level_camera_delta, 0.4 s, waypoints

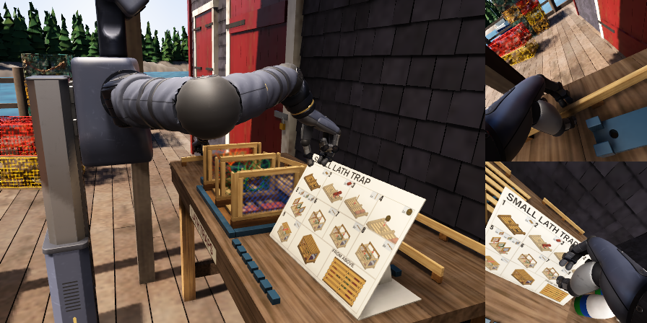R 187 233 853, 0 100 0, 93 0 37, 18, tips 15 31 124, 23 63 125, 7 63 125, -10 40 66, -22 39 60. L -194 505 1887, 13 98 17, 43 10 -90, 24, tips 15 -27 125, 24 -66 125, 7 -66 126, -10 -40 66, -21 -39 59. Base. Camera 545, 0 27 96, 100 -2 0

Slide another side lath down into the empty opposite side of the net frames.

R501500501500500500501t500500500i500500500m500500500r500500498l500500500 L500500500500501500482t500490500i500509500m500511500r500500500l500500500 B500500500
